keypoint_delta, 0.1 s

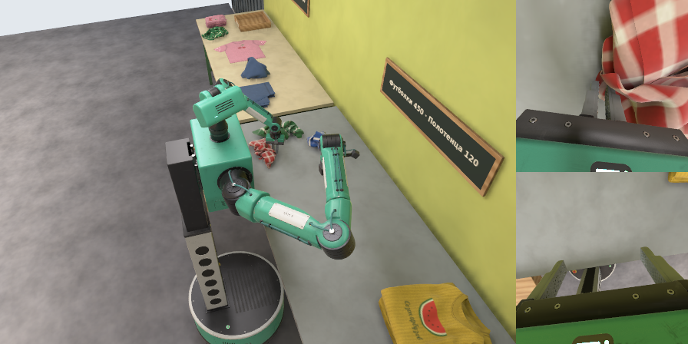R 228 1048 1051, 8 100 2, 24 0 -97, 110. L 18 1483 1801, -3 100 1, -98 -3 17, 11. Base. Camera 2297, -4 68 74, 100 6 0

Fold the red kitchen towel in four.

R500500501 L497502500505500500496500501 B500500500
